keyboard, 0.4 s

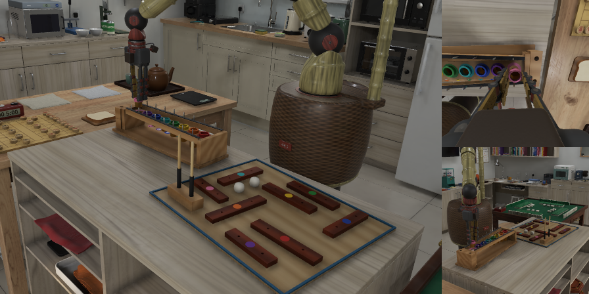R -298 449 1588, 0 100 0, -76 -1 65, 32. Base. Camera 607, 2 38 92, 100 -5 0

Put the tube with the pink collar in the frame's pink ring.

> f6 x32
